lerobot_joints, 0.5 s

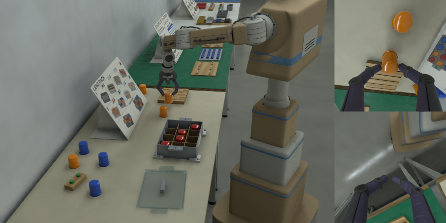R joints 90 54 -122 130 -64 -20 83, 250 -322 95, 0 1 -100, 21 98 1, 8, tips 0 -13 146, 0 12 146. L joints 81 20 -104 56 -59 4 -12, 518 217 88, 14 -16 -98, 77 64 1, 38, tips 0 27 146, 0 -27 146. Torso joints 590. Base. Camera -597 1677 933, 54 -70 -46, -80 -59 -4
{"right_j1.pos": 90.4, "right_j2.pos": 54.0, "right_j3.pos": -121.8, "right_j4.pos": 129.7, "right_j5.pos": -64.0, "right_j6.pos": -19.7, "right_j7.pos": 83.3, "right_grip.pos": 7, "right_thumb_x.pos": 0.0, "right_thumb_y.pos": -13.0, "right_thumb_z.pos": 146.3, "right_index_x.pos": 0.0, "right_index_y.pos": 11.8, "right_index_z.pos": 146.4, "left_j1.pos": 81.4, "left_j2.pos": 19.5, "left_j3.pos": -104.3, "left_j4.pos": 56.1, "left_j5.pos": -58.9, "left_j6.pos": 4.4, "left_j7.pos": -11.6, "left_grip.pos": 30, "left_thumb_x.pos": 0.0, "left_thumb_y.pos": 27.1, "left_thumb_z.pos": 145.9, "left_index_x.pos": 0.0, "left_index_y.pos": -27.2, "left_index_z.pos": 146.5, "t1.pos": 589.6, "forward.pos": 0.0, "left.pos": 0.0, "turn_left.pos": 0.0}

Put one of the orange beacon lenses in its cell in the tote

{"right_j1.pos": 90.5, "right_j2.pos": 54.0, "right_j3.pos": -121.8, "right_j4.pos": 129.8, "right_j5.pos": -64.0, "right_j6.pos": -19.7, "right_j7.pos": 83.3, "right_grip.pos": 7, "right_thumb_x.pos": 0.0, "right_thumb_y.pos": -13.0, "right_thumb_z.pos": 146.4, "right_index_x.pos": 0.0, "right_index_y.pos": 11.6, "right_index_z.pos": 146.5, "left_j1.pos": 87.2, "left_j2.pos": 42.5, "left_j3.pos": -107.1, "left_j4.pos": 87.7, "left_j5.pos": -59.2, "left_j6.pos": 2.8, "left_j7.pos": -23.8, "left_grip.pos": 18, "left_thumb_x.pos": 0.0, "left_thumb_y.pos": 24.9, "left_thumb_z.pos": 146.3, "left_index_x.pos": 0.0, "left_index_y.pos": -24.9, "left_index_z.pos": 146.7, "t1.pos": 589.2, "forward.pos": 0.0, "left.pos": 0.0, "turn_left.pos": 0.0}
